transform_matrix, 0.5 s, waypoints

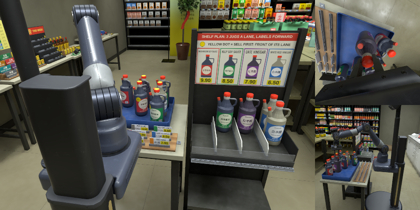R 583 255 294, 12 -18 -98, 83 56 0, 30. Base. Camera -561 -304 642, 89 16 -44, 17 -99 -2
matrix: -0.549 0.827 0.121 0.583 0.808 0.563 -0.177 0.255 -0.214 0.001 -0.977 0.294; gripper: 0.030
base: 0.000 0.000 0.000

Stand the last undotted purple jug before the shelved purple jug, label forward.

matrix: -0.427 0.899 0.096 0.456 0.878 0.437 -0.192 0.105 -0.215 0.002 -0.977 0.315; gripper: 0.000
